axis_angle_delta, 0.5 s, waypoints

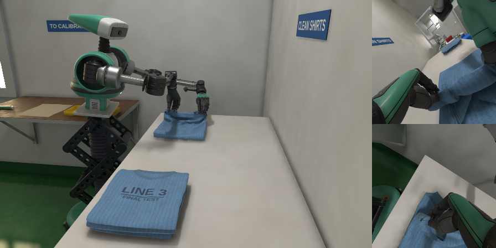R 380 127 96, -16 -41 -90, 31 84 -44, 1, tips 14 36 125, 22 51 126, 4 52 126, -13 48 122, -28 49 110. L 570 89 95, -1 -47 -88, 0 88 -47, 1, tips 14 -38 125, 21 -54 127, 4 -54 127, -13 -49 122, -27 -49 110. Base. Camera 431 -1581 589, 3 95 -32, 100 -3 0

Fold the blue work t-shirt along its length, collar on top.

right position: 0.2 0.9 -3.3; rotation: -0.97 0.22 0.03 1.4; gripper: 0.0; thumb: 0.6 3.8 -1.9; index: -0.2 -2.1 -1.0; middle: 0.1 -1.2 -0.6; ring: 0.0 -0.1 -0.1; little: 0.0 0.0 0.0
left position: 0.2 0.9 -3.3; rotation: -0.97 -0.25 0.00 1.5; gripper: 0.0; thumb: 0.6 -3.8 -2.0; index: -0.2 2.3 -1.1; middle: 0.1 1.3 -0.7; ring: 0.0 0.1 -0.1; little: 0.0 0.0 0.0
base: 0.0 0.0 0.0
